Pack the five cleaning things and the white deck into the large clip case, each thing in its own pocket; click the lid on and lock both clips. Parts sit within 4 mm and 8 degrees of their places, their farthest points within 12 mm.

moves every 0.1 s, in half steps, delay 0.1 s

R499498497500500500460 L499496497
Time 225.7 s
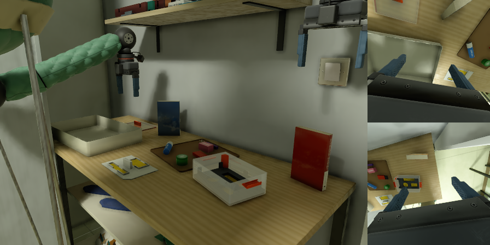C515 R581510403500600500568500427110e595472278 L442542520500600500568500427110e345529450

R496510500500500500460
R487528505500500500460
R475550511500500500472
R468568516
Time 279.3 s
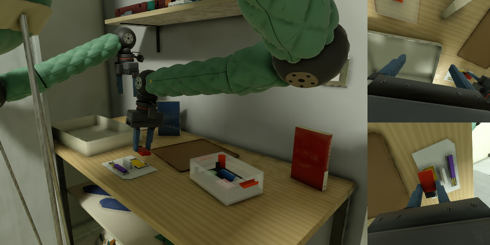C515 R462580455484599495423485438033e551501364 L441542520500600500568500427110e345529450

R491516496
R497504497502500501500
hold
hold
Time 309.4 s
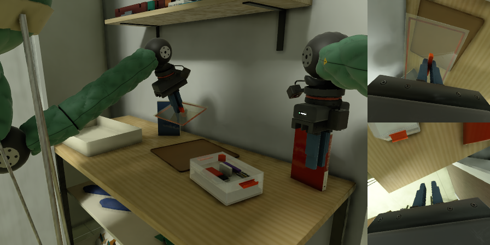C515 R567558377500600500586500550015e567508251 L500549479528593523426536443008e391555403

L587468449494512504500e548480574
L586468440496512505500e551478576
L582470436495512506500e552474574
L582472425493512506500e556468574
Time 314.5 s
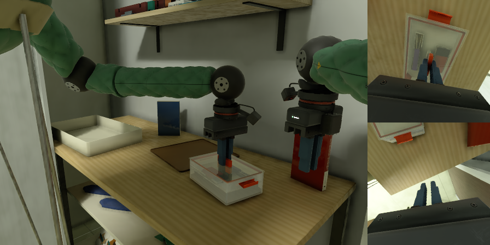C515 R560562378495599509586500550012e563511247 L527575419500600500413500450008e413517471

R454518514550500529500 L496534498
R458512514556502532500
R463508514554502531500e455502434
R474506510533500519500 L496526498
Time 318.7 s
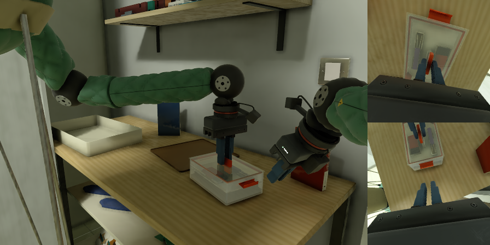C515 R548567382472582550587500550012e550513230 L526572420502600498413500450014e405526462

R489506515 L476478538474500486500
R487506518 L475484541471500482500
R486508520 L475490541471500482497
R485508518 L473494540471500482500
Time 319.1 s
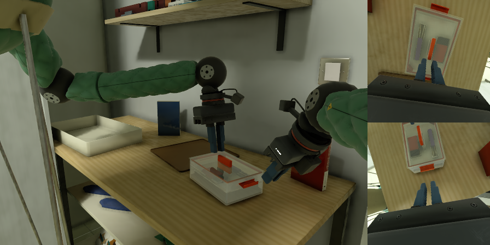C515 R545570386472582550587500550012e549517233 L521568429514596476413500450011e389525466

R486508516 L475496541471500482500
R489506515 L475498541473500483500
R492506514 L472500542472500485500
R492506514 L472506542477500487500
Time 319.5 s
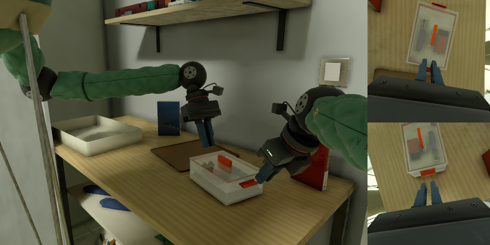C515 R543571389472582550587500550012e548520236 L516568437524588458413500450011e375523467

R491504511 L476516539486500492500
R491502509 L484522526494500495500
R494502508 L490524513
L494514504
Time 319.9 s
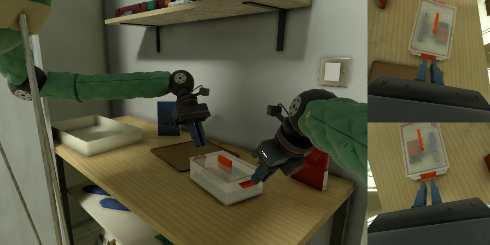C515 R542573392472582550587500550012e547522239 L512572444529581450413500451011e370523466

hold
hold
hold
hold
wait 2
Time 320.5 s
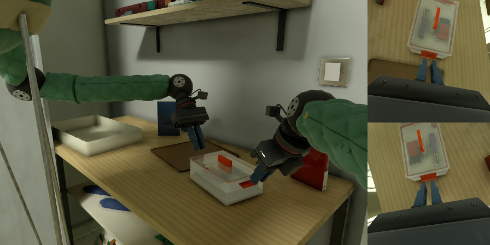C515 R542573392472582550587500550012e547522239 L512573445529582450413500450011e369523466

L501496498
hold
L498498499
hold
R498500499 L498500499
R497512501 L497510501
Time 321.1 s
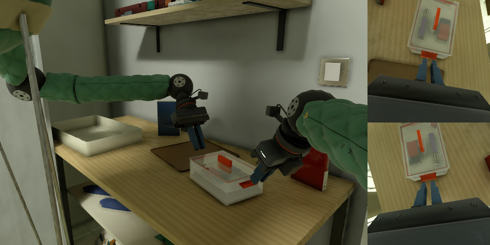C515 R542573392472582550587500550012e547522239 L512573445529582450413500450011e370523466

R499524502 L497524501
R499532502 L498534499
R497536501 L499538497
R494534504 L500534496
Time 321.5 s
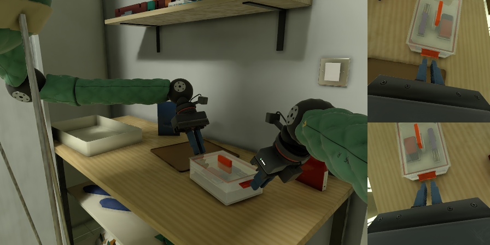C515 R542579392472582550587500550012e545524240 L512579445529582450413500450011e370525464

R493526506 L502524490502500501500
R491514509e501508518 L506512487
R492500512 L507500485
R493488510 L505490489
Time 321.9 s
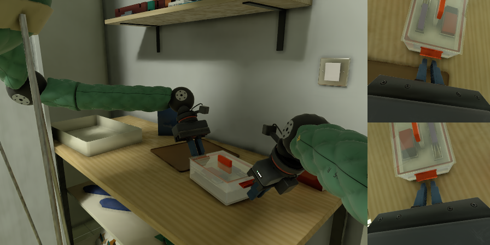C515 R541584394472582550587500550012e544525242 L513584443528582450413500450011e372526463

R493480506498500499500 L501480494502500501500
R497478501487500494500 L498478499512500508500
R498478499475500487500 L498478499525500513500
R497480501467500481500 L499480497533500519500
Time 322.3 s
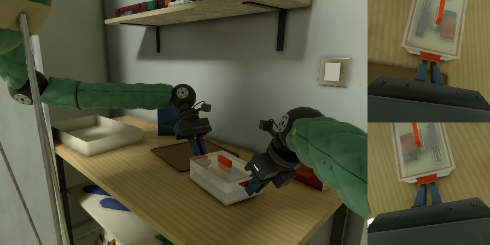C515 R540581395474586544587500550012e546525246 L513581442525586456413500450011e374525465

R499482502463500479500 L498482499537500521500
R500486500463500479500 L499486502535500520500
R498486499465500480500 L500486500535500520500e552496506
R496488500467500481500 L499488497535500520500
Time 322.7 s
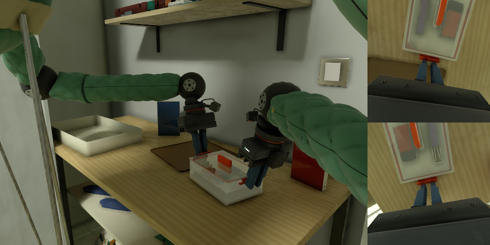C515 R540578395490598516587500550012e551526260 L513578442509598484413500450011e383522469

R495490502469500481500 L501490494531500519500
R496494505479500488500 L501494492519500511500
R491496509490500493500 L506496487509500504500
R489498515497500497500 L506498481504500502500
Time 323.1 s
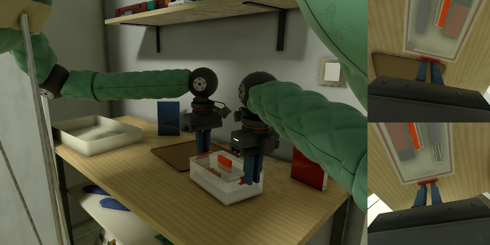C515 R540577396500600500587500550012e553527271 L514577442500600500413500450011e391522469

R484498521498500499500 L509498476504500502500
R484498521498500499500 L511500476
L512500475498502499500
R483500523
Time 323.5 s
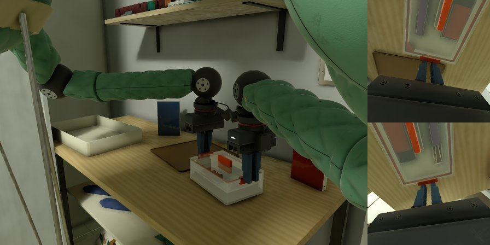C515 R540576396503600495587500549012e553528274 L514576441498600505414500450011e393522469

R484500521
R489500510510500507500 L506500483489500495500
R495500502512500508500 L500500491487500494500
R496500500 L499500493
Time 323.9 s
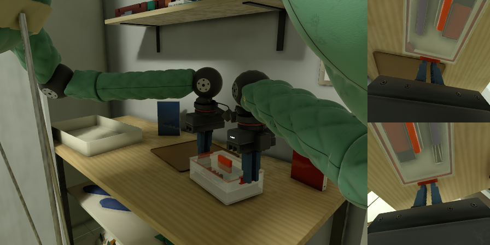C515 R540577397501600498587500550012e553528273 L514576441498600502413500450011e392522469

hold
hold
R498496495 L496498500
R503492488502500501540 L492494507497500497540
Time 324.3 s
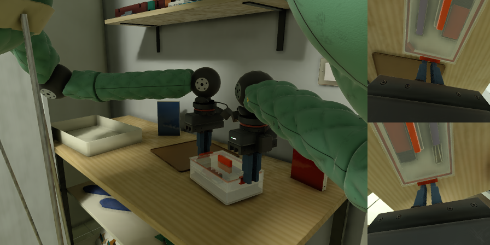C515 R540577397500600499587500550012e553528271 L514577441499600501413500450011e391522469

R507484484502500501540 L490484513499500497540
R509472480502500501540 L489472515500500500540
R509460480500500500540e520482489 L491458511500500500540
R508448482500500500540 L493446510500500500540
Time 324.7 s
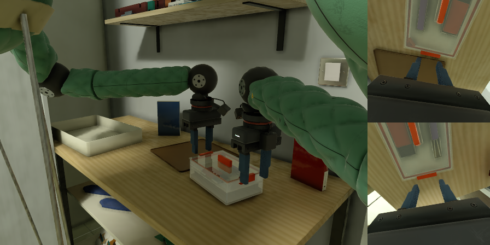C515 R542572393500600500587500550052e555525267 L512573444500600501413500450060e389520471

R507444484500500500540 L494446508500500500540
R507444484500500500540 L496448505498500499521
R506450487500500500533 L494456504
R505458489 L497464503
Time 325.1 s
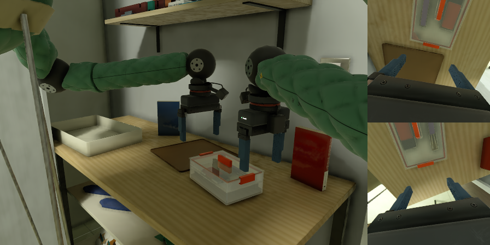C515 R543561389500600500587500550106e559521265 L511562445501600500413501450110e389517474

R504468491 L497474503
R501482494 L497482501
hold
L498496499
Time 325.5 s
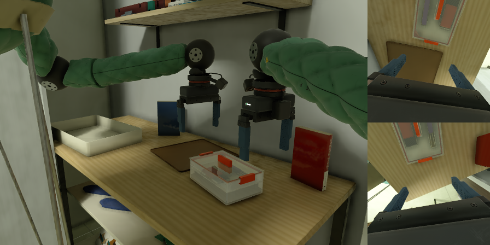C515 R544556388500600500587500549110e560520264 L511557446501600500413500450110e389516475

hold
hold
hold
hold
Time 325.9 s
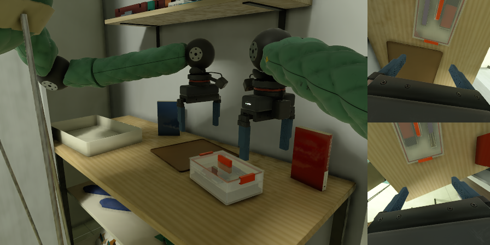C515 R544556388500600500587500549110e560520264 L511557446500600500413500450110e389516475

hold
R498496499
hold
hold
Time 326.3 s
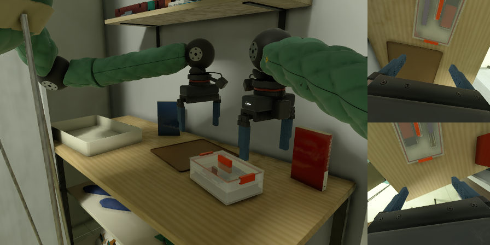C515 R544556388500600500587500549110e560520264 L511557446500600500413500450110e389516475

done
